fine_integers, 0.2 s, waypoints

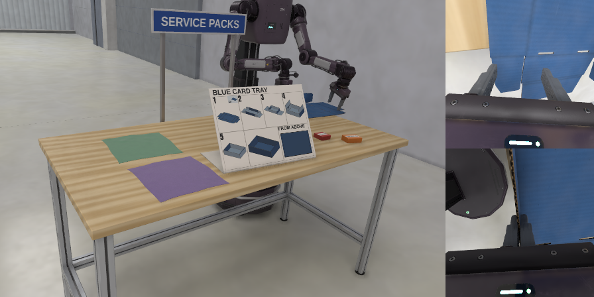R 289 -17 41, 9 -1 -100, 99 -8 9, 2. L 531 164 56, -31 13 -94, -94 6 32, 70. Base. Camera 1780 -1538 533, -75 55 -37, 57 82 7
28864,-1669,4107,22549,20823,943,219,53102,16353,5611,20021,-21825,-4666,6990,0,0,0

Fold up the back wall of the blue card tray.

27791,-378,4087,22674,20790,829,0,53092,16336,5585,20065,-21783,-4621,6990,5,13,-5
